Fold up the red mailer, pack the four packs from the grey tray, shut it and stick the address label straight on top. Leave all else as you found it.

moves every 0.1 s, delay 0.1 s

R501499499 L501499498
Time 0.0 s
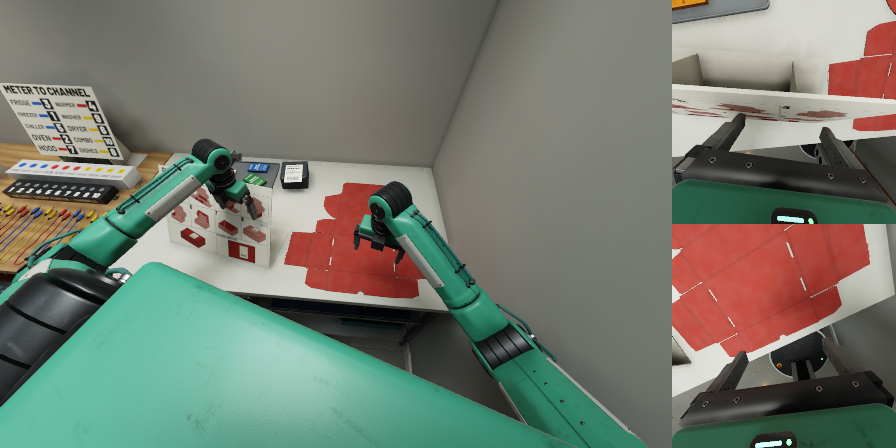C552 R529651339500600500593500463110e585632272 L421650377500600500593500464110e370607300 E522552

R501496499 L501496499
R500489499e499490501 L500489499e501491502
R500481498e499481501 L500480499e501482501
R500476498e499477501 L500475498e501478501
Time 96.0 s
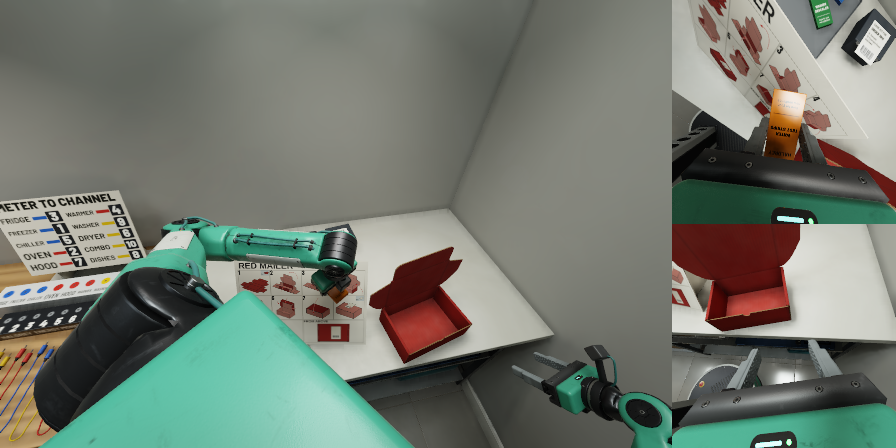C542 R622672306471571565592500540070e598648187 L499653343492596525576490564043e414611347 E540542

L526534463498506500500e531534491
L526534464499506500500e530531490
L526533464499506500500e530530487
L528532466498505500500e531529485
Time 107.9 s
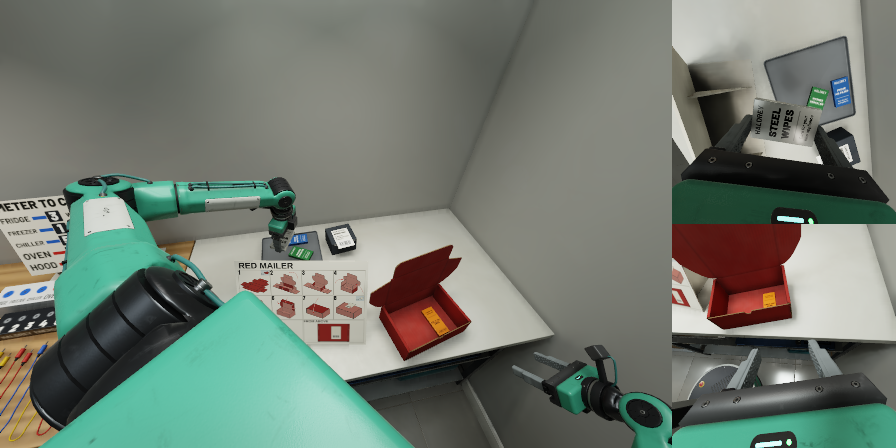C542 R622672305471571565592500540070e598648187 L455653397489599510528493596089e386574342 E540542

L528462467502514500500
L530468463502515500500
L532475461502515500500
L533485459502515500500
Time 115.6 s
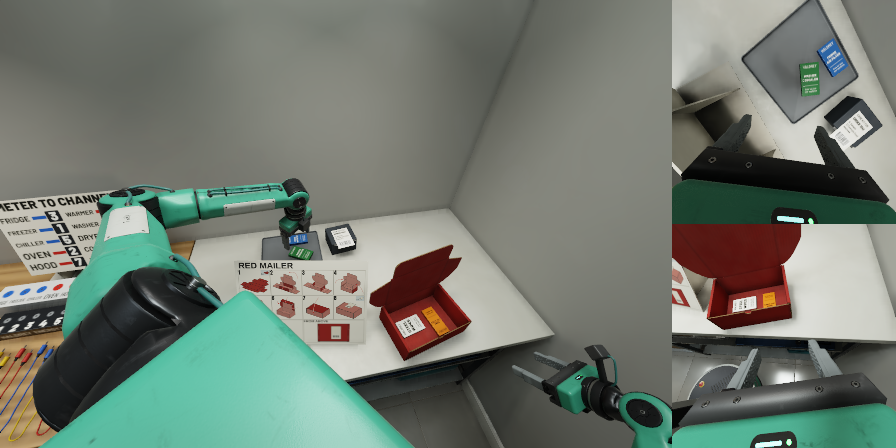C542 R622671305471571565592500540070e598648186 L464662406491599510555496584093e396589347 E540542

L496539533499492500500
L496539533499492500497
L497539533499491500500
L497538532499491500500
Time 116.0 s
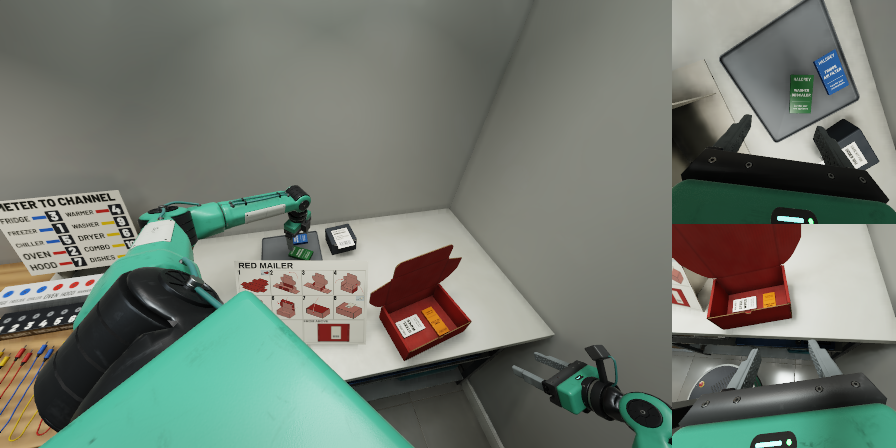C542 R622671305471571565592500540070e598648186 L461680421491599506543499590090e410602350 E540542

L497536531500492500500
L498527523500494501500
L500514511
L501503503501499500500
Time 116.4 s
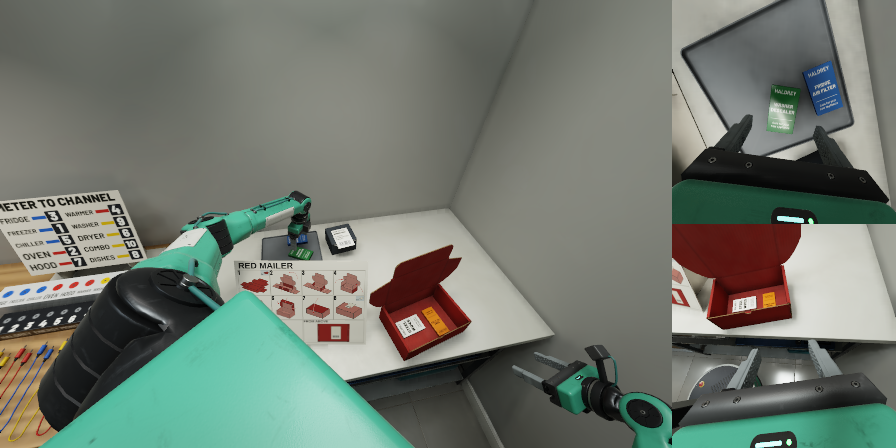C542 R622672305471571565592500540070e598648186 L459694433490599502533501594090e424609352 E540542

hold
hold
hold
hold
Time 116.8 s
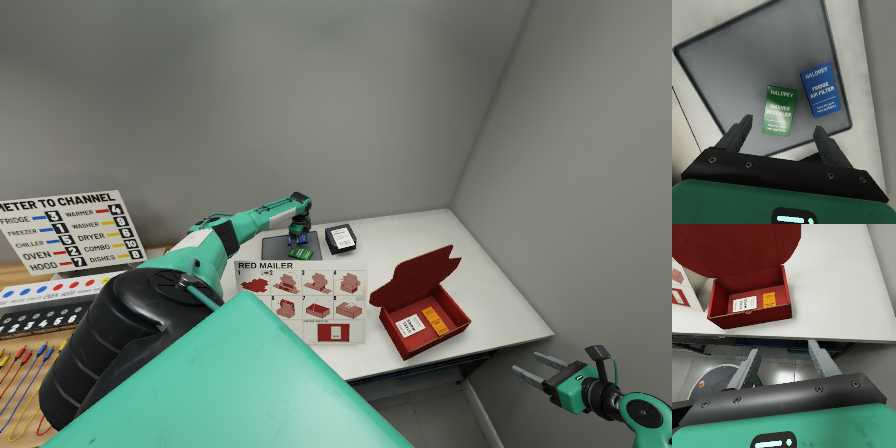C542 R622671305471571565592500540070e598648186 L459694434490599503532500595090e424609353 E540542

hold
L499520495500499500488
L498540491500499500487
L500543492
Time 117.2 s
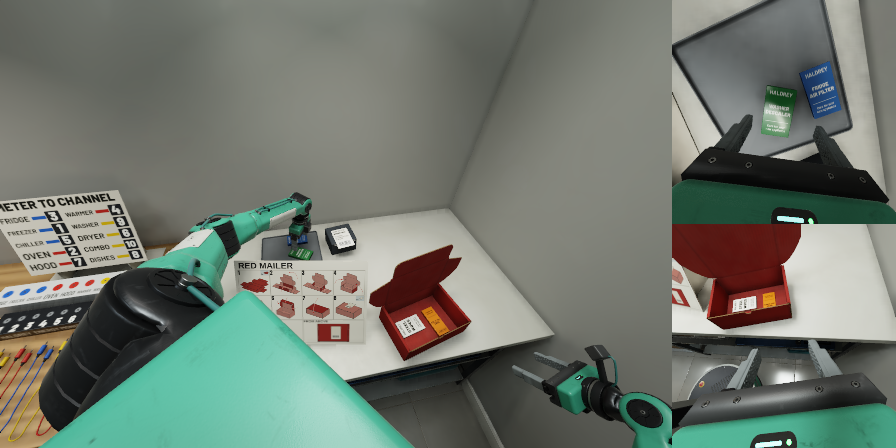C542 R622671305471571565592500540070e598648186 L459701433490599503532501595077e428613352 E540542

L500532496
L501519498
L500508498
hold
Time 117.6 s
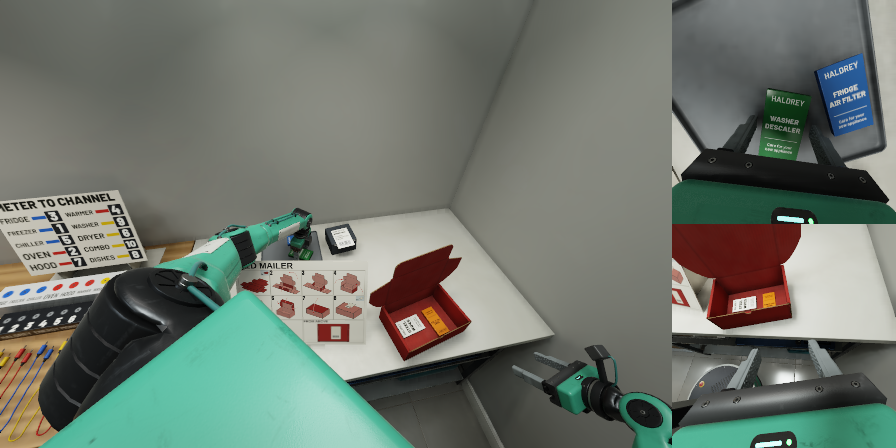C542 R622672305471571565592500540070e598648186 L459713431490599503532501595077e435617351 E540542

hold
hold
L499500498500500501467
hold
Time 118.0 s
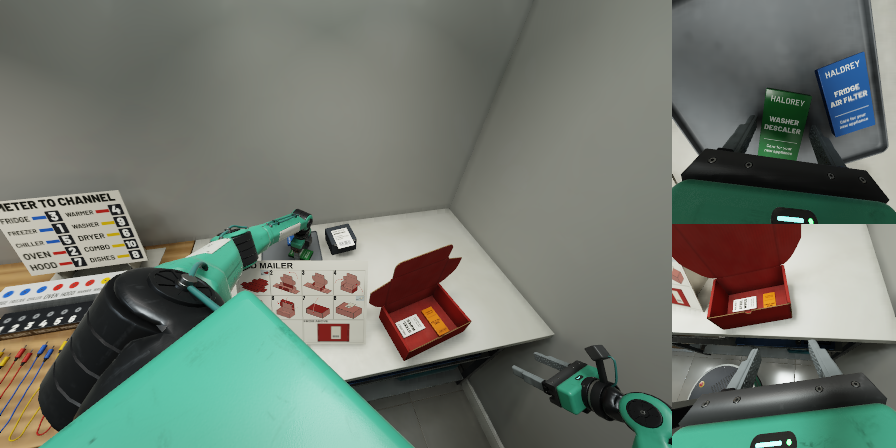C542 R622672305471571565592500540070e598648186 L459713432490599503532500595077e435617351 E540542

hold
hold
L500500498500500500500
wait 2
L500476497e482488503
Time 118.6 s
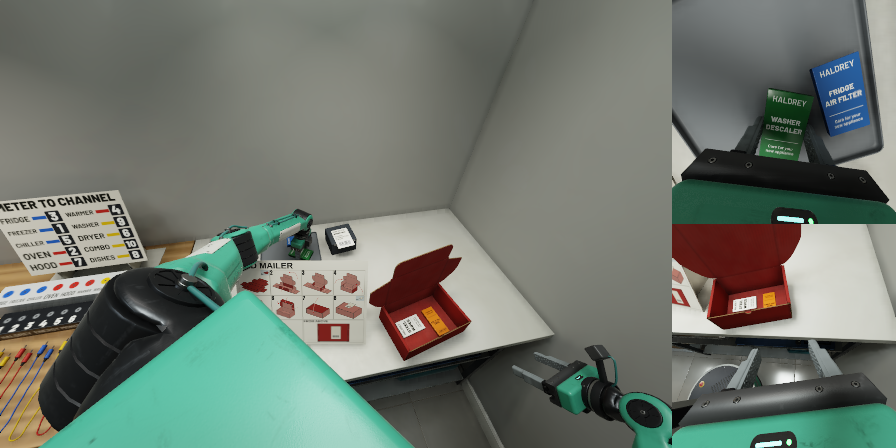C542 R622672305471571565592500540070e598648186 L459713432490599503532500595057e435617351 E540542

L500453494500501500500
L500444487501503500500
L503446477501505499500
L505449470501507500500
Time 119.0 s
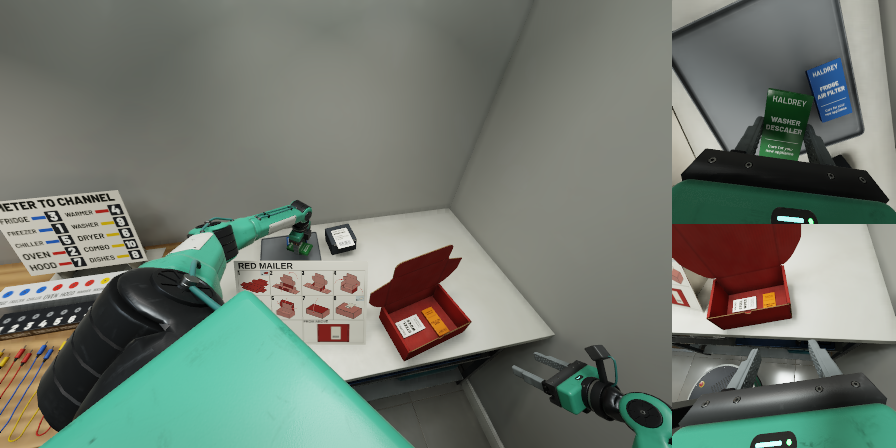C542 R622671305471571565592500540070e598648186 L459696428489599505535499594057e416607350 E540542

L506452467501509500500
L506454467501509500500
L506454466501509500500
L506454465501509500500e475467497
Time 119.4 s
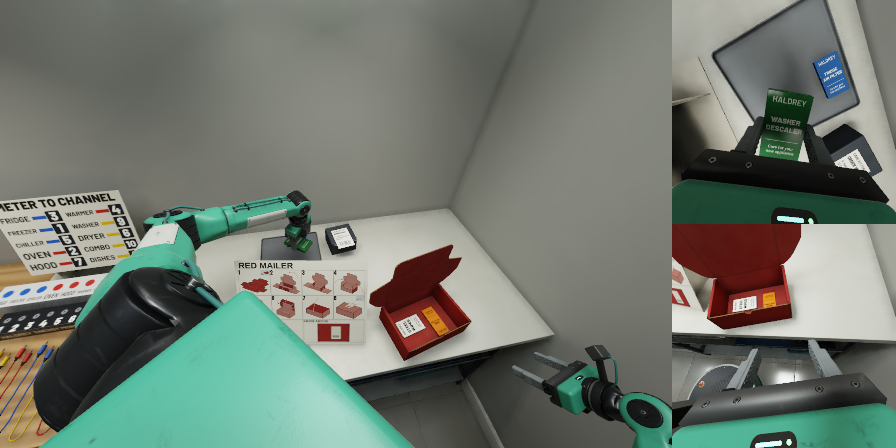C542 R622672305471571565592501540070e598648186 L462676414490599509547497588057e400595347 E540542

L506453466501509500500
L506453466501509500500
L506453465502509500500
L507454465502509500500
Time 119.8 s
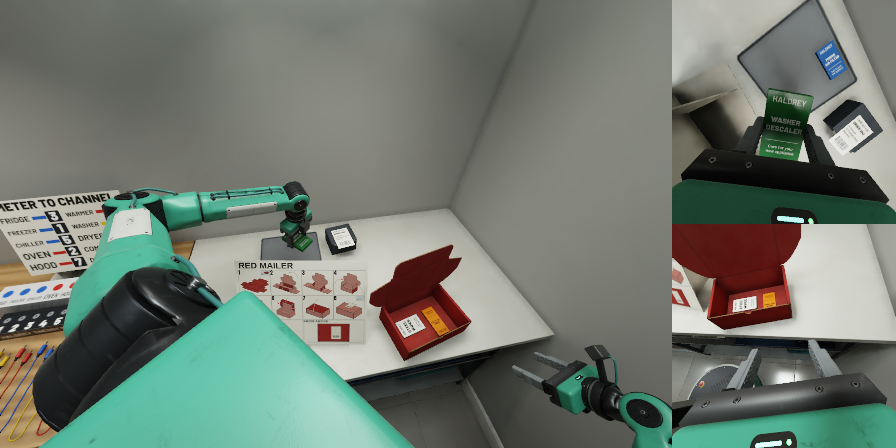C542 R622672305471571565592500540070e598648186 L465657400491599513558495581057e391580345 E540542

L508455464501509500500
L512460462501509500500
L517466459502510500500
L524475457502510499500
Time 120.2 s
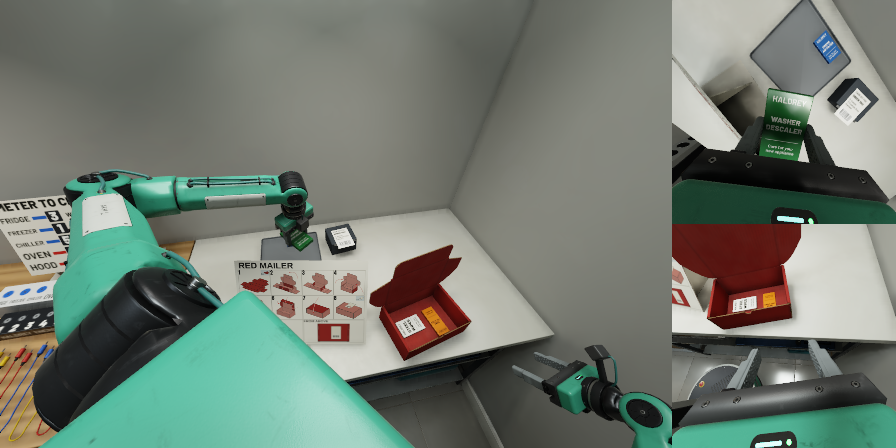C542 R622672306471571565592500540070e599648187 L469639385493598517569493572057e387571343 E540542

L529485455502509499500
L533498456502508499500
L534508457501507499500
L533518459500506499500
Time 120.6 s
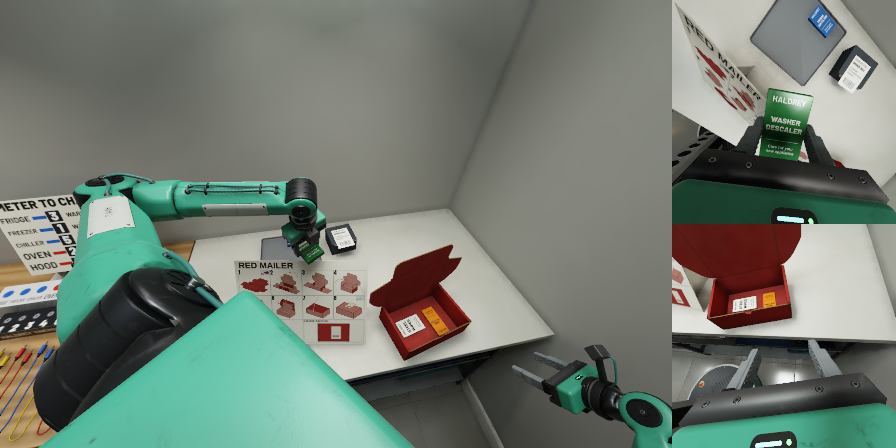C542 R622672306471571565592500540070e598648187 L482636366497598520578490562057e393582347 E540542

L530525461500505500500
L528530463499505500500
L528533464498504499500e530540500
L527535465498504499500
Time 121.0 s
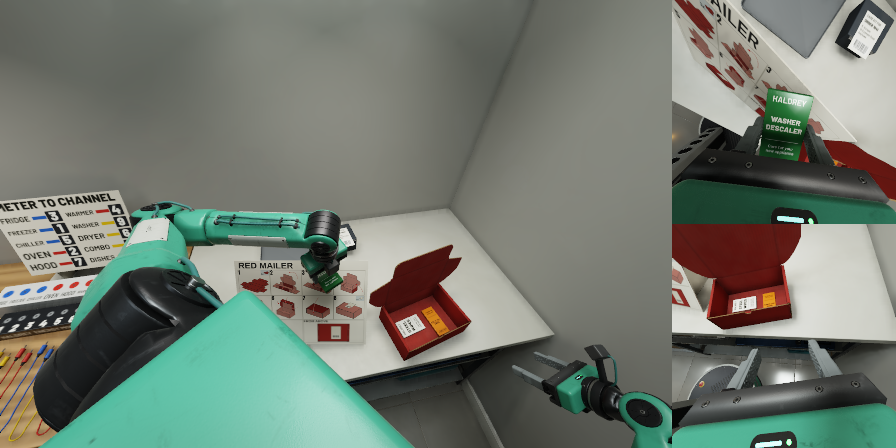C542 R622672306471571565592500540070e598648187 L495648350498598519582491556057e406601348 E540542

L526535465498504500500
L526535466498504500500
L527534467498504500500
L528534467498503499500
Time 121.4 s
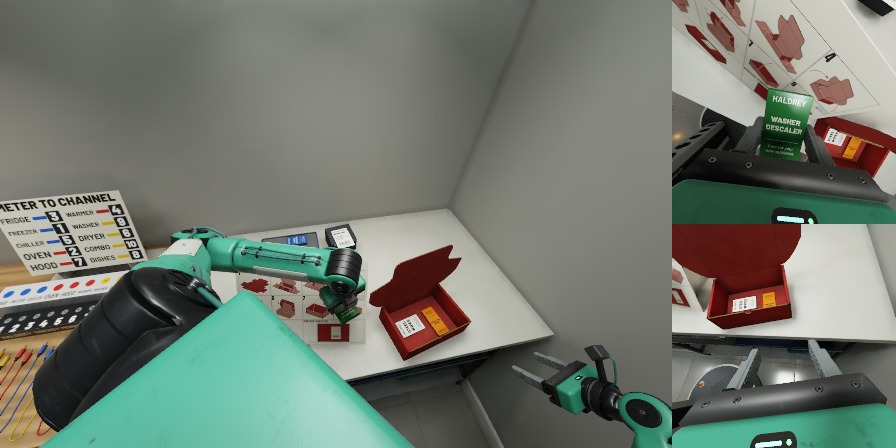C542 R622672306471571565592500540070e598648187 L507664336499599516586492551057e419619344 E540542

L530533470499503499500e533530489
L537531479499504500500
L543526489498504501500
L547519502498503501500
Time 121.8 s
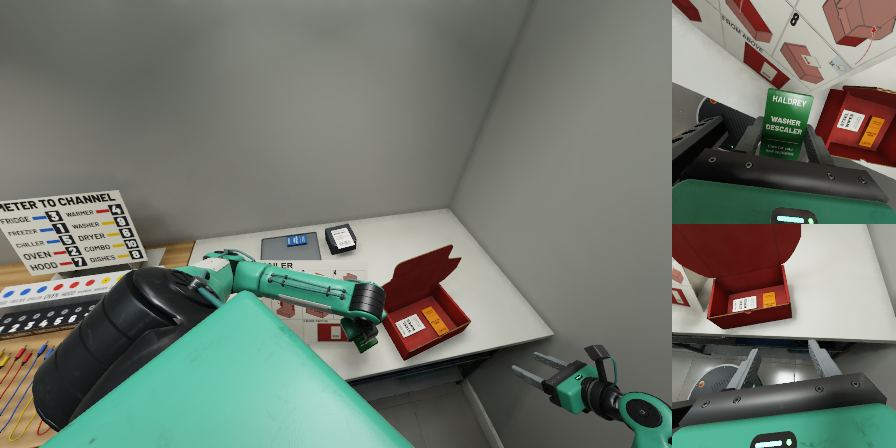C542 R622672306471571565592500540070e598648187 L522679326500599514588494547057e435631340 E540542

L549512514499502500500
L548506521499502500500e545502504
L547502524e546497506
L547501526500501501500
